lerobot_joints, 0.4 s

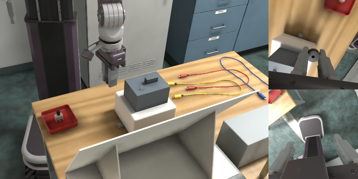R joints -19 11 27 116 0 27 19, 349 -86 291, -1 0 -100, 0 -100 0, 94. L joints 11 45 30 72 0 33 109, 506 275 167, 0 0 -100, -86 -51 0, 25. Torso joints 906. Camera 1278 253 777, -76 10 -64, 8 99 7
{"right_j1.pos": -19.4, "right_j2.pos": 10.7, "right_j3.pos": 26.6, "right_j4.pos": 115.8, "right_j5.pos": 0.5, "right_j6.pos": 27.4, "right_j7.pos": 19.0, "right_grip.pos": 100, "left_j1.pos": 11.1, "left_j2.pos": 45.0, "left_j3.pos": 30.2, "left_j4.pos": 71.6, "left_j5.pos": 0.4, "left_j6.pos": 32.9, "left_j7.pos": 109.4, "left_grip.pos": 26, "t1.pos": 906.4}

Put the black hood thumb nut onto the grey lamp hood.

{"right_j1.pos": -19.5, "right_j2.pos": 10.7, "right_j3.pos": 26.6, "right_j4.pos": 115.8, "right_j5.pos": 0.4, "right_j6.pos": 27.4, "right_j7.pos": 19.1, "right_grip.pos": 100, "left_j1.pos": 19.4, "left_j2.pos": 52.1, "left_j3.pos": 21.4, "left_j4.pos": 60.2, "left_j5.pos": 0.2, "left_j6.pos": 46.3, "left_j7.pos": 145.5, "left_grip.pos": 0, "t1.pos": 906.4}
